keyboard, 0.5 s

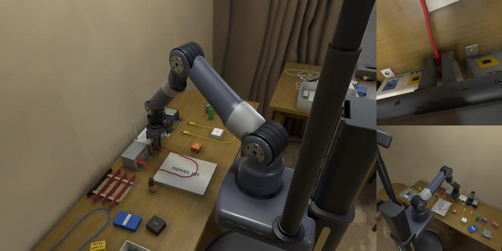R -184 854 990, -5 100 3, -41 0 -91, 12. Base. Camera 894, -3 60 80, 100 4 0

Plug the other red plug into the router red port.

> a13 w6 j1 x11
